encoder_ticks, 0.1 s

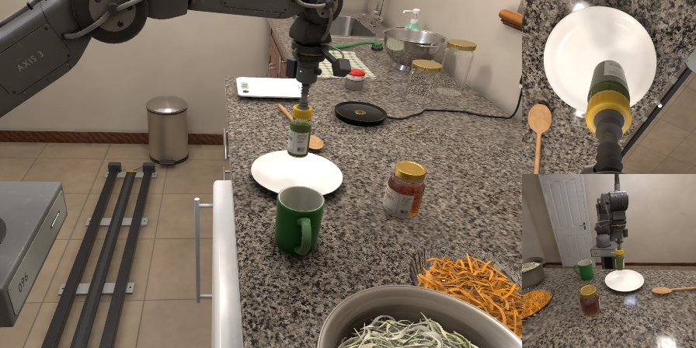R joints -21 50 0 46 0 84 70, 647 222 178, 0 0 -100, -76 -66 0, 0. Torso joints 518. Base. Camera 475 -597 510, 10 86 -51, 99 -8 6
1810,2619,2044,2577,2050,2998,2841,0,518,0,0,2048

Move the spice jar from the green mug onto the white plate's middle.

1794,2660,2045,2576,2051,2956,2858,0,519,0,0,2048
